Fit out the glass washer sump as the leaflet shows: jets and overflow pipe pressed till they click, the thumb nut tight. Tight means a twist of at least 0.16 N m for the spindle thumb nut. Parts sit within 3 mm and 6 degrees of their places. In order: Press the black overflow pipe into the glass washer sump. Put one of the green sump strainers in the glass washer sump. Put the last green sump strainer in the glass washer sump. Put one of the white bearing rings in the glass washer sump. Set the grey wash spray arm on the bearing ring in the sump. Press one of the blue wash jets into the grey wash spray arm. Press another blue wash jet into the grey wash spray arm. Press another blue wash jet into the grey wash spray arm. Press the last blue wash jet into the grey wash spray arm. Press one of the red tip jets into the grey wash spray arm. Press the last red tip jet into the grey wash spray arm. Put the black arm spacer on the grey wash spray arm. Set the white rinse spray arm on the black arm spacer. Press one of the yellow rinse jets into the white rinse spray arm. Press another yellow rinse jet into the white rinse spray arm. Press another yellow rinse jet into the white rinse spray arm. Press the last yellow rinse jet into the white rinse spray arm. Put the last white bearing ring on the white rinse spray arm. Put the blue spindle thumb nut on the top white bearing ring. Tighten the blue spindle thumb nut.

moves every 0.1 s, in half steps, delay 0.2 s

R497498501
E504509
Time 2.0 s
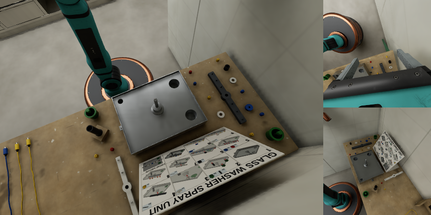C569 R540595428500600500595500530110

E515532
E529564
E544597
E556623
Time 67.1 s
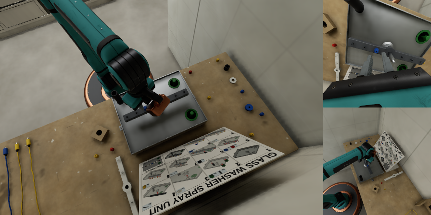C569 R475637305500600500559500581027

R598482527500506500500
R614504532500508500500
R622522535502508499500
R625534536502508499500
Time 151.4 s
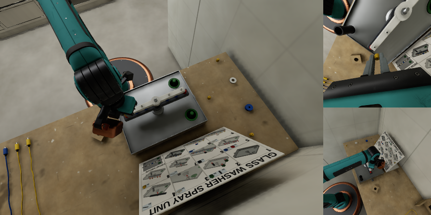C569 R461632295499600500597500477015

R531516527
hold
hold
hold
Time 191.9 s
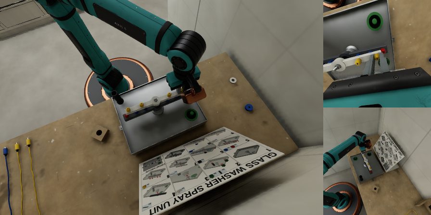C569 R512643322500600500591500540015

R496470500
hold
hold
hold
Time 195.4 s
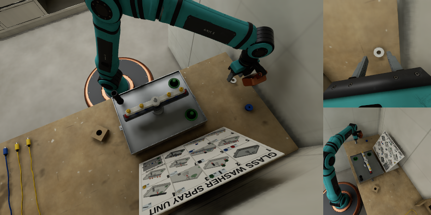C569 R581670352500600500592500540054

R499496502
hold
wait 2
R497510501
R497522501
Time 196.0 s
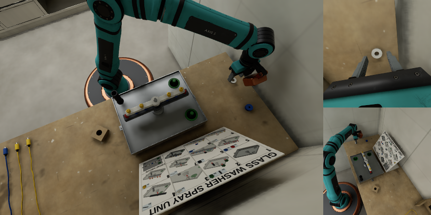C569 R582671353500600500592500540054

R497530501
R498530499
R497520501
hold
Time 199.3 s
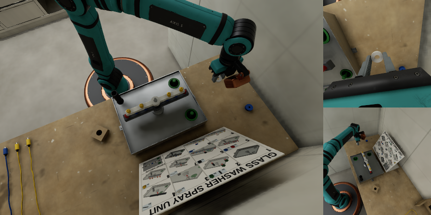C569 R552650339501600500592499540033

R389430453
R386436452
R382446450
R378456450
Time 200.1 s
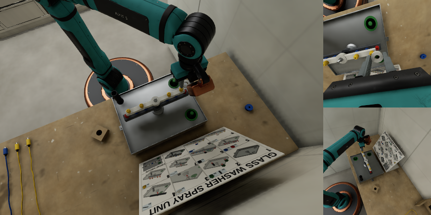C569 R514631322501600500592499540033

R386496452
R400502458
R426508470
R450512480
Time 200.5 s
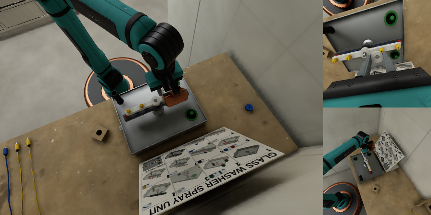C569 R494630314501600500592499540033

R474510491
hold
hold
hold
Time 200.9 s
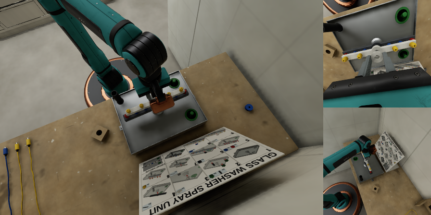C569 R486632310500600500592500540033

hold
hold
hold
R500498500
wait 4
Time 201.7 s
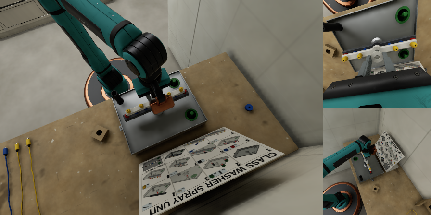C569 R486632310500600500592500540033

R499514502
R497530503
R497542503
R497542503
R499528502
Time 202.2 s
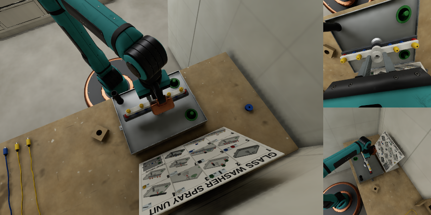C569 R486635310500600500592500540033

hold
hold
hold
hold
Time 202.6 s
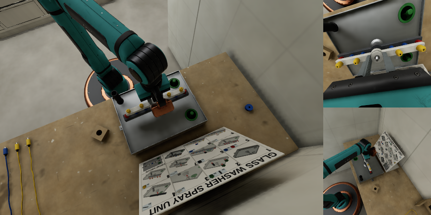C569 R486640310500600500592500540033

R497498501500500500514
R497498501500500500512
hold
hold
hold
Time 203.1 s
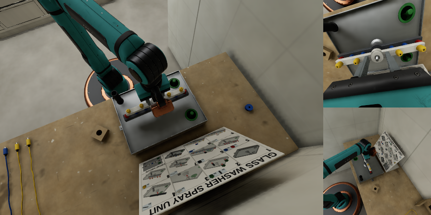C569 R486640310500600500592500540044

hold
R499482502
R504466502
R514444502
R531436503
R556444503
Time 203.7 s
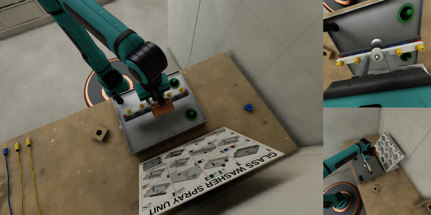C569 R486638310500600500592500540045

R579464504500500500508
R601494505
R618518506
R626534507
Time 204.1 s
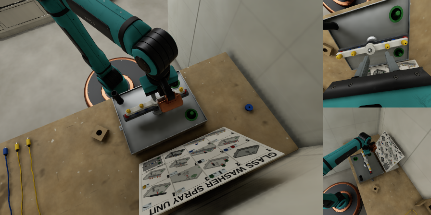C569 R494629310500600500592500540046

R626544507
R626548507
R624550507
R624552507
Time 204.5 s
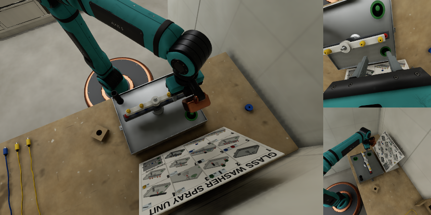C569 R517635311499600500591501540053

R625552505
R625552505
R625552505
R624552507
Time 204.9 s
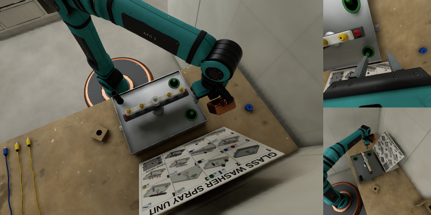C569 R536643312499600500591501540053

R624550507
R624550507
R624552507
R624552507
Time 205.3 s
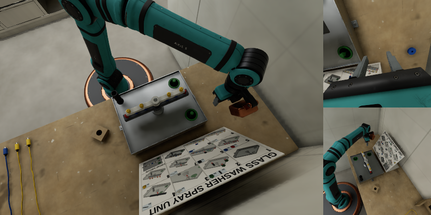C569 R557652313499600500592501540053

R622552506
R611550505
R596544505
R573534504
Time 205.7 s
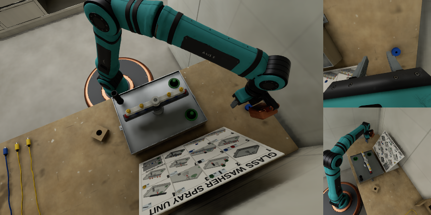C569 R578661313499600500591501540053

R551522503
R528512501
hold
hold
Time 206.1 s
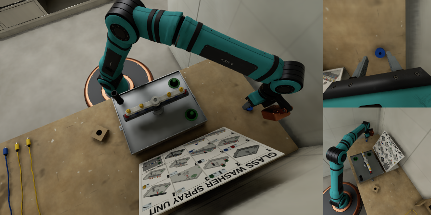C569 R593668314499600500591501540053

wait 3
R497496501
R497494501
hold
hold
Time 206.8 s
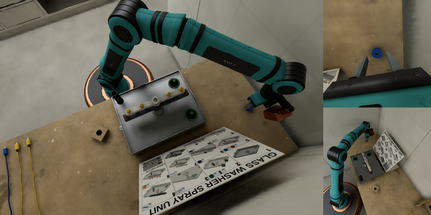C569 R594669314500600500592500540053

hold
R497512501
R497526501
R497538501
R497536501
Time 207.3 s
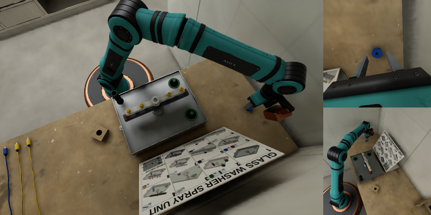C569 R594669314500600500592500540053

R497526501
hold
hold
R497496501500500500460
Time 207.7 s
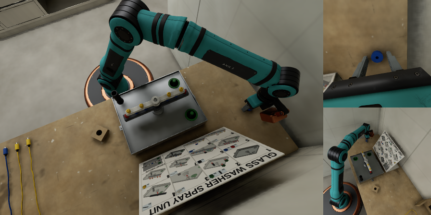C569 R594675314500600500592500540053

R497496501500500500460
R497496501500500500460
R497496501500500500490
R497496501500500500490
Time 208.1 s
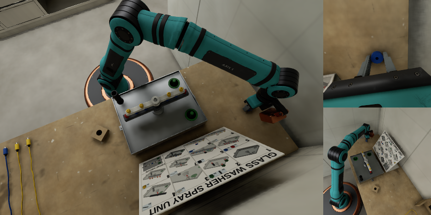C569 R594676314500600500592500540032

R497490501500500500490
R497482501
R499470502
R499464502
R497462501
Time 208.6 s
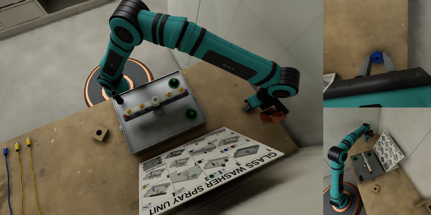C569 R594674314500600500592500540032

R497468501
R497476501
hold
hold
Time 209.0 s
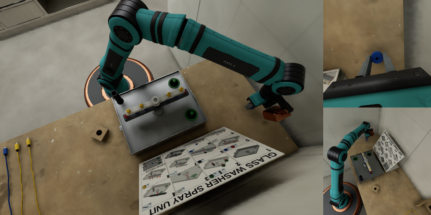C569 R594669314500600500592500540032

hold
hold
R485490500500494500500
R468482499500488500500
R442468498501480498500
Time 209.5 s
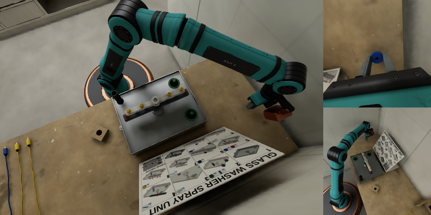C569 R594668314500600500591500540032

R419458499501474498500
R397450499500466500500
R384444499500462500500
R376442497500458500500
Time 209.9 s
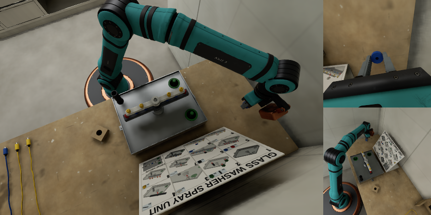C569 R584664313500600500586500551032

R372440497500456500500
R372442496499456502500
R370442496499456501500
R370444496499456501500
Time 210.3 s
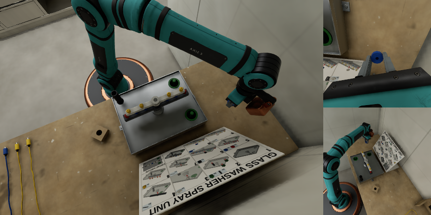C569 R564654313501600500571499571032

R370444496500456500500
R370444498500456500500
R369446497500456500500
R369446498501456502500
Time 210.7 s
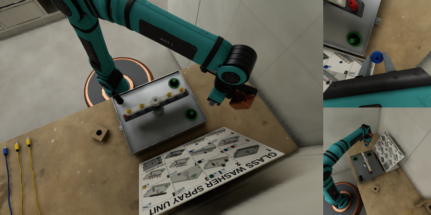C569 R542645312500600500550500586032

R369446498501456502500
R368446497501456502500
R367450497498456501500
R366456497498454500500
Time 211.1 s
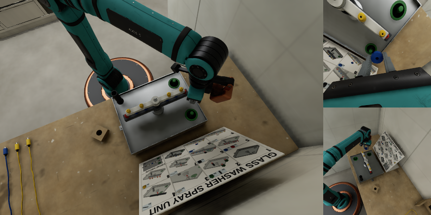C569 R521637311500600500526500596032

R367466496498454500500
R379476496500458502500
R394488497500464502500
R422500498500474502500
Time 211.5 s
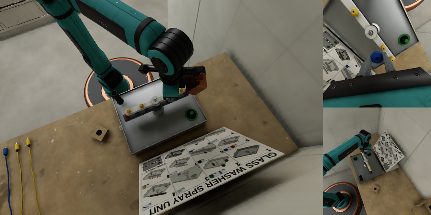C569 R499630311501600500500500600032

R450510500500484502500
R474510501
hold
hold
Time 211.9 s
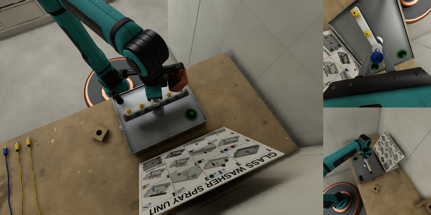C569 R486630310500600500485500599032

hold
R500510500
R500520500
R500528502
R498528502
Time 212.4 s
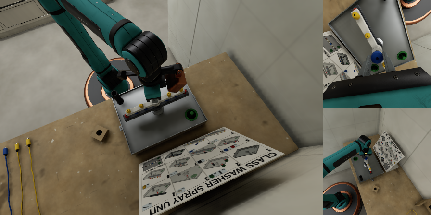C569 R486631310500600500485500599032

R498520502
hold
hold
hold
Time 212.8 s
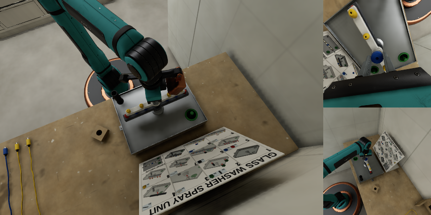C569 R486636310500600500485500599032

R498500500498542500500
R498500500498584500500
R498500500498616500500
R498500500498626500500
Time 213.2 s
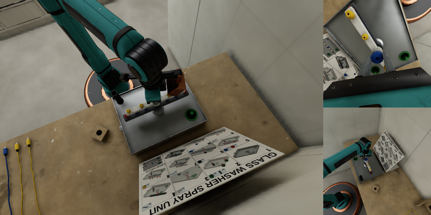C569 R486636310500600500496500600032

R498500500498630500500
R498500501498630501500
R497500499497630499500
R497500500497630500500
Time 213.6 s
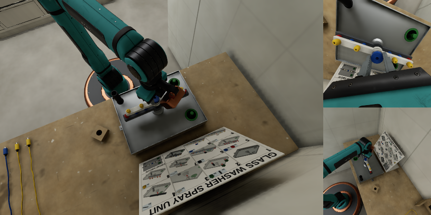C569 R486636310500600501563500578032

R497500501499632502500
R497500501499632502500
R498500500500632500500
R498500500500630500500
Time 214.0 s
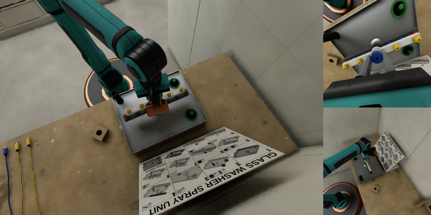C569 R486636310500600500599500513032

R498500500500630500500
R498502501501632502500
R498502501500632500500
R498502501500632500500
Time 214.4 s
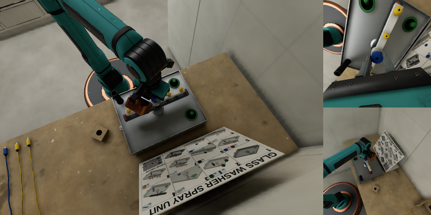C569 R486636310501600500581500442032

R497502500500630500500
R498502499500630500500
R498502499500630500500
R498502500500624500500
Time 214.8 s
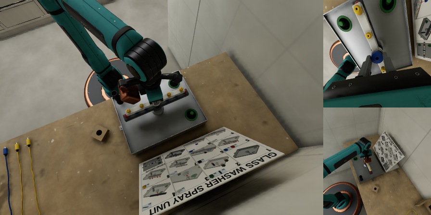C569 R486636310501600500519500402032

R498502500500590500500
hold
hold
R498500501500506500500
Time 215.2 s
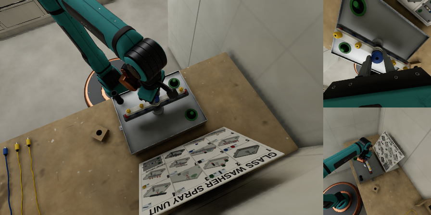C569 R486636310500600500457500410032

hold
hold
hold
R498502501500500500514
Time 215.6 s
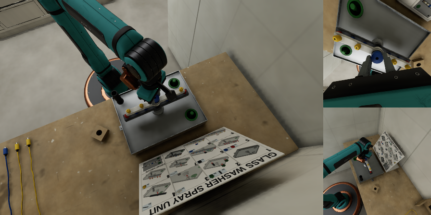C569 R486636310500600500453500412032

R498502501500500500511
hold
R498498501
R498496501500476500500
R498496501500432500500
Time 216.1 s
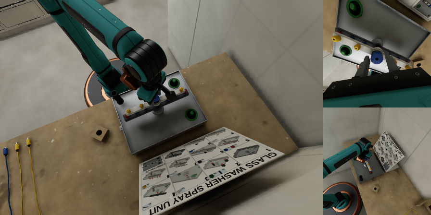C569 R486637310500600500453500412043

R498498501500392500500
R498498501500370500500
R498498502500362500500
R500498502500360500500
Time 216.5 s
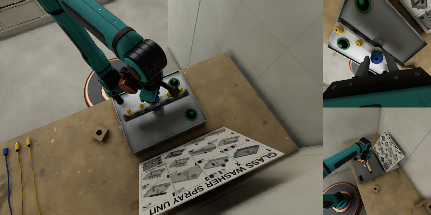C569 R486637310500600500482500402043

R500498502500358500500
R499498502500358500500
R499496502500360500500
R499496501499360499500
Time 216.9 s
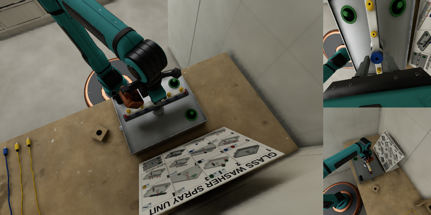C569 R486637310500600500559500419043

R498498501499360498500
R496498501499358498500
R498498502500360500500
R498498502500360500500
